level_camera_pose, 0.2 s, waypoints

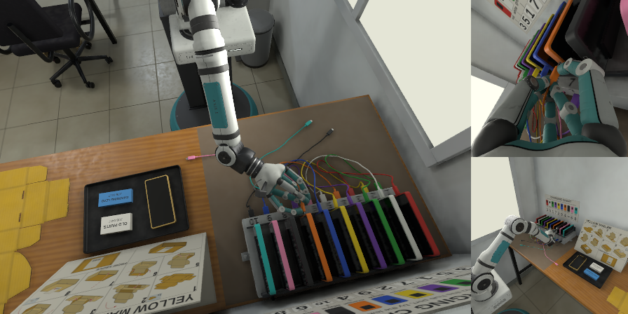R 180 680 154, 83 16 -53, -2 97 26, 0, tips 0 -8 147, 33 -12 146, 3 -1 148, -4 9 148, -10 -1 148. Base. Camera 1599, -2 92 39, 100 2 0
R545670288583516447498597526000t500500500i500500500m500500500r500500500l500500500 B500500500

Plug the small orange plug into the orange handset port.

Rt500507496i495502498m492494495r506488493l512502493
